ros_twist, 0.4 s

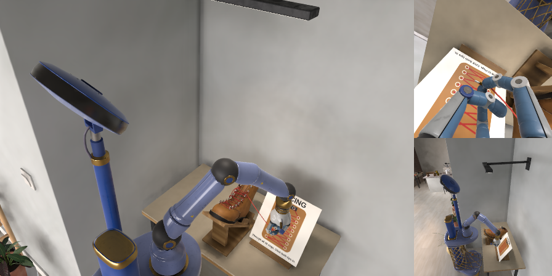R 464 -272 975, -1 1 -100, 0 100 1, 14, tips 0 28 99, 8 3 133, -8 3 133. Base. Camera -517 -618 2174, 65 50 -57, 62 -79 2

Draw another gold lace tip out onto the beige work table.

twist: {linear: {x: -0.020, y: -0.053, z: -0.008}, angular: {x: 0.00, y: 0.00, z: 0.00}}
gripper: {position: 0.000}
thumb: {thumb_x: 0.000, thumb_y: 0.000, thumb_z: 0.000}
index: {index_x: 0.000, index_y: 0.000, index_z: 0.000}
middle: {middle_x: 0.000, middle_y: 0.000, middle_z: 0.000}
cmd_vel: {linear: {x: 0.000, y: 0.000}, angular: {z: 0.000}}
